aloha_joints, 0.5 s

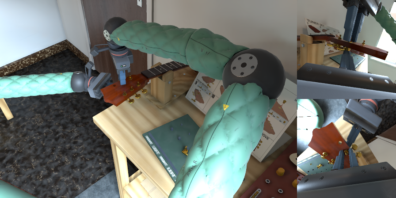R joints 124 9 -114 91 -56 74 116, 730 160 1024, 0 0 -100, 72 69 0, 16. L joints 80 63 -91 109 16 43 -114, 730 169 973, 7 -98 17, -100 -7 0, 0. Torso joints 517. Base. Camera 73 -295 1719, 62 33 -71, 46 -89 -1
[1.390, 1.097, -1.587, 1.906, 0.279, 0.752, -1.985, 0.00, 2.157, 0.149, -1.991, 1.589, -0.977, 1.292, 2.033, 0.15, 0.517, 0.000, 0.000, 0.000]

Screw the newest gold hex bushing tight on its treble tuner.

[1.384, 1.098, -1.579, 1.908, 0.291, 0.755, -1.994, 0.00, 2.029, 0.195, -1.827, 1.592, -1.126, 1.412, 0.925, 0.15, 0.518, 0.000, 0.000, 0.000]
